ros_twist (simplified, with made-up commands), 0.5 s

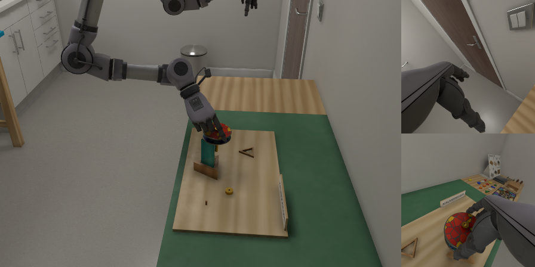R 322 -392 179, 36 11 -93, 24 -97 -2, 60, tips 14 -4 125, 25 98 127, 5 45 63, -12 43 56, -28 40 51. L 584 422 336, 7 2 -100, -48 -87 -5, 96, tips 15 12 123, 26 -105 124, 5 -106 125, -16 -106 122, -40 -102 103. Base. Camera 177 -1472 862, 8 84 -54, 100 -9 0

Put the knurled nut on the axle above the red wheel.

right_twist: {linear: {x: 0.003, y: -0.011, z: 0.061}, angular: {x: -0.03, y: 0.02, z: 0.13}}
right_gripper: {position: 0.069}
right_thumb: {thumb_x: 0.002, thumb_y: -0.016, thumb_z: -0.002}
right_index: {index_x: 0.001, index_y: 0.011, index_z: -0.003}
right_middle: {middle_x: 0.000, middle_y: -0.002, middle_z: 0.010}
right_ring: {ring_x: 0.000, ring_y: -0.003, ring_z: 0.009}
right_little: {little_x: 0.000, little_y: -0.002, little_z: 0.006}
left_twist: {linear: {x: 0.000, y: 0.000, z: 0.000}, angular: {x: 0.00, y: 0.00, z: 0.00}}
left_gripper: {position: 0.096}
left_thumb: {thumb_x: 0.000, thumb_y: 0.000, thumb_z: 0.000}
left_index: {index_x: 0.000, index_y: 0.000, index_z: 0.000}
left_middle: {middle_x: 0.000, middle_y: 0.000, middle_z: 0.000}
left_ring: {ring_x: 0.000, ring_y: 0.000, ring_z: 0.000}
left_little: {little_x: 0.000, little_y: 0.000, little_z: 0.000}
cmd_vel: {linear: {x: 0.000, y: 0.000}, angular: {z: 0.000}}
